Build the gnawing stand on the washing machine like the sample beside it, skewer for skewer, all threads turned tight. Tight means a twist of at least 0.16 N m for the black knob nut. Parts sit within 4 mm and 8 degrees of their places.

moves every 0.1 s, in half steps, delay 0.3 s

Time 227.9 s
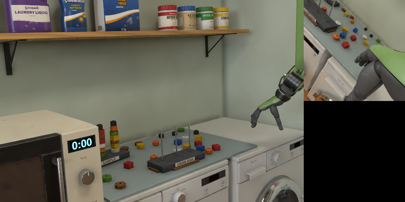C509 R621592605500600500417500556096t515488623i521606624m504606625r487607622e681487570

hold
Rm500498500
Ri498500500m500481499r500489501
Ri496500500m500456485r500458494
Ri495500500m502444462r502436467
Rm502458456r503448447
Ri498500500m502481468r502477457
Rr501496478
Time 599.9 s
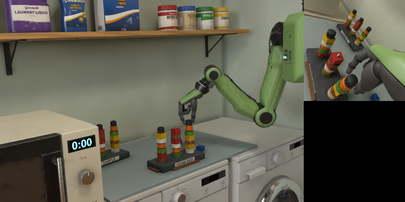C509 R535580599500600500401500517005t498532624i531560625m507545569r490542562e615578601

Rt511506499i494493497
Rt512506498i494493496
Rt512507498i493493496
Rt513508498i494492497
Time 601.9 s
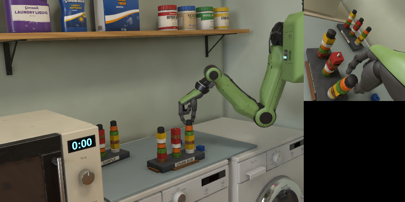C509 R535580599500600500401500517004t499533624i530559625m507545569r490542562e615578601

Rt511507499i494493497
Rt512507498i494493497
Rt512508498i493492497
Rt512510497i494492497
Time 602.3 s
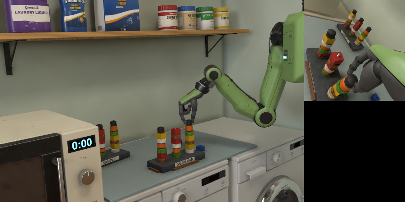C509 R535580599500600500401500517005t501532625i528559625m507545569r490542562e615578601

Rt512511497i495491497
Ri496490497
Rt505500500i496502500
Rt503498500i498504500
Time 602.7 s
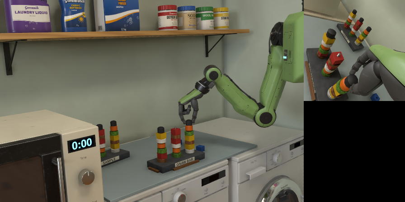C509 R535580599500600500401500517011t508528625i520563626m507545569r490542562e615579601

Rt502497499i500505499
Rt498498499i503504499
Rt491500500i508501500
Rt486505500i513496500
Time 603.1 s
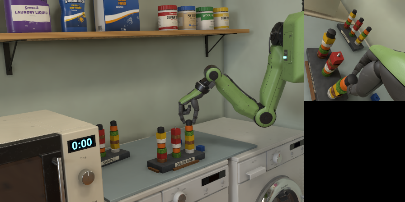C509 R535580599500600500401500517015t513525625i515566626m507545569r490542562e615579601

Rt486508500i514492500
Rt492509500i508492500
Rt500510500i500491499
Rt507511499i494489498
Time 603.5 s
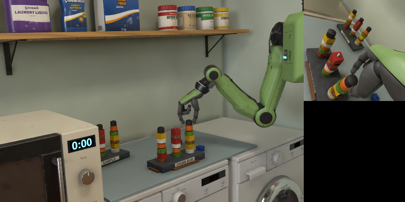C509 R535580599500600500401500517017t506524625i523568625m507545569r490542562e615578601

Rt509511499i493489497
Rt511507500i495492498
Rt510506499i495493497
Rt511506499i494493497
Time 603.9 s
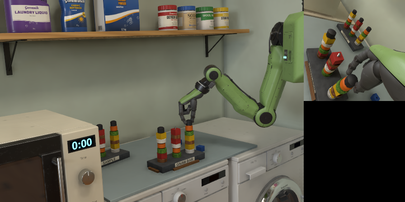C509 R535580599500600500401500517003t499534625i530558625m507545569r490542562e615578601

Rt512507498
Rt512508498i494492497
Rt513509497i494492496
Rt513510497i494492496
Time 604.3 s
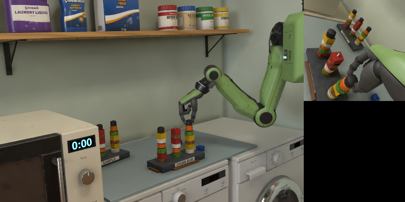C509 R535580599500600500401500517006t502532625i526560626m507545569r490542562e615579601

Rt512511497i495491497
hold
Rt504499500i498503500
Rt502496500i499505500
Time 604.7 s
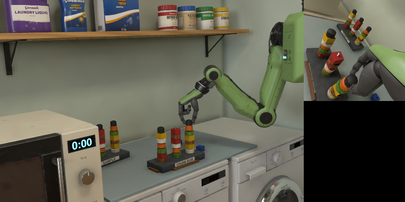C509 R535581599500600500401500517012t509528625i519563625m507545569r490542562e615579601

Rt500496500i501505500
Rt495499500i507502500
Rt488503500i512498500
Rt485507500i514494500
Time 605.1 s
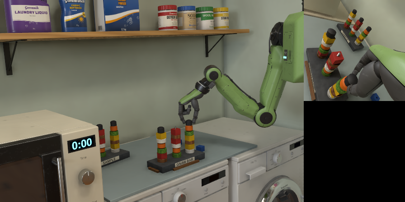C509 R535581599500600500401500517014t513526625i515565625m507545569r490542562e615579601

Rt489509500i510492500
Rt497509499i503491499
Rt506511499i497489498
Rt509512499i493488497
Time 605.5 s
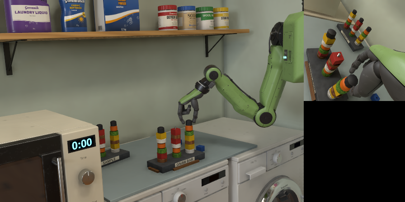C509 R535580599500600500401500517017t505525625i524567626m507545569r490542562e615578601

Rt510507500i494492498
Rt510506500
Rt511506499i495493497
Rt511507498i494493496
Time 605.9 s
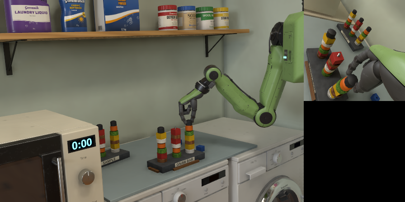C509 R535580599500600500401500517003t500534624i530558625m507545569r490542562e615578601

Rt512508498i493493496
Rt512509498i493492497
Rt512510497i494491497
Rt511511497i495491497
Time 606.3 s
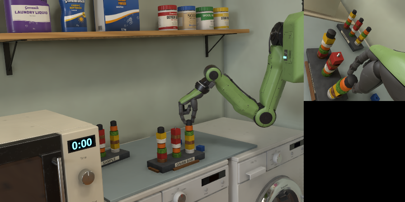C509 R535580599500600500401500517007t503531625i526560626m507545569r490542562e615578601

Rt510512497
Rt504500500i497502500
Rt502498499i499505500
Rt501497499i500505500
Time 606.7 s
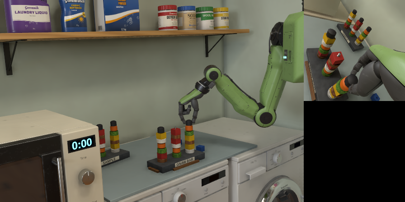C509 R535580599500600500401500517012t510527625i517563626m507545569r490542562e615579601

Rt497498500i504503500
Rt490501500i510499500
Rt485505500i514495500
Rt486508500i513493500
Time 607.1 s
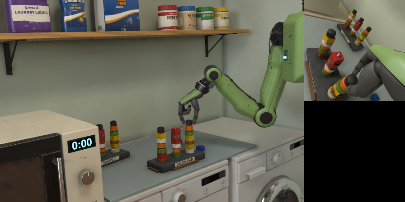C509 R535580599500600500401500517017t514524624i515567625m507545569r490542562e615579601

Rt494509500i506492500
Rt503511499i499490498
Rt509512499i494488497
Rt511508500
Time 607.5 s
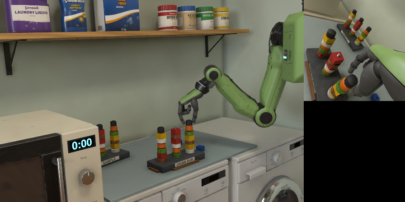C509 R535580599500600500401500517013t499527625i529564626m507545569r490542562e615578601

Ri494493498
Rt510506499i494493497
Rt511507499i494493497
Rt511507498i494493497
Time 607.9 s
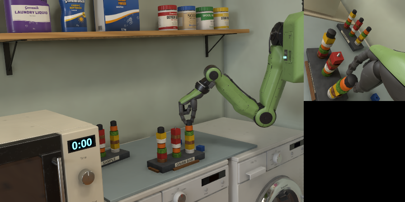C509 R535580599500600500401500517003t500534625i529558625m507545569r490542562e615579601

Rt512508498i494492497
Rt513509497i494492496
Rt512511497i494491497
Rt511512497
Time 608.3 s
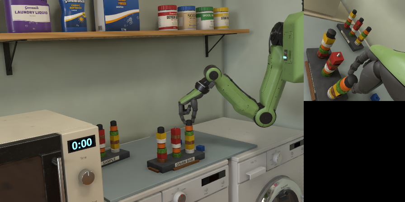C509 R535580599500600500401500517008t503530625i525561626m507545569r490542562e615578601

Rt505501500i496501500
Rt503498500i498503500
Rt502496499i499505499
Rt500497499i502504499
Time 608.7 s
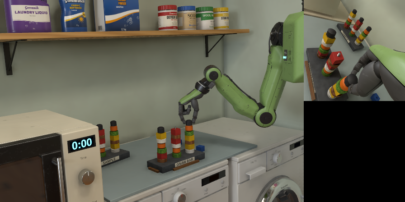C509 R535581599500600500401500517012t511527625i517564626m507545569r490542562e615579601

R500500500t493500500i507502500
Rt487504500i513497500
Rt485508500i514493500
Rt491509500i510492500
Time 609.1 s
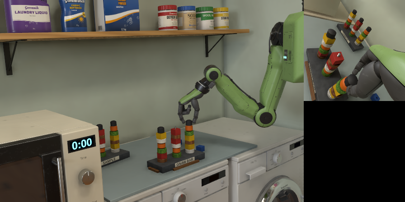C509 R535580599500600500401500517018t514523624i515568625m507545569r490542562e615578601

Rt499510500i502491500
Rt507511499i495489498
Rt510511499i493488497
Rt510507499i494492497
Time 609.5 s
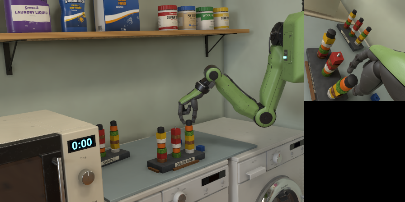C509 R535580599500600500401500517012t499528625i530564625m507545569r490542562e615579601

hold
Rt510506499i494493497
Rt511507499
Ri494493497
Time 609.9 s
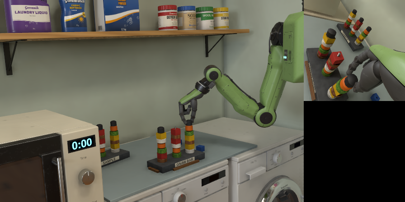C509 R535580599500600500401500517003t500534624i529558626m507545569r490542562e615579601

Rt511508498i494492497
Rt511509497
Rt511510497i496491496
hold
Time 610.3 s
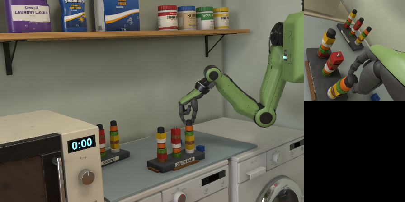C509 R535581599500600500401500517007t503531625i526561626m507545569r490542562e615579601

Rt504499500i498503499
Rt503496500i500506500
Rt502496500
Rt497499500i504502500
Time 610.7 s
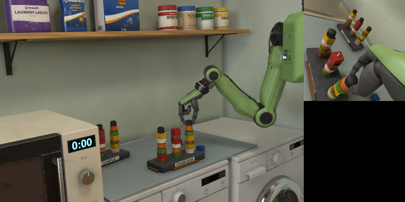C509 R535581599500600500401500517011t507528624i520563625m507545569r490542562e615579601

Rt492502500i508498500
Rt489506500i511494500
Rt491507500i510494500
Rt497508500i503493500
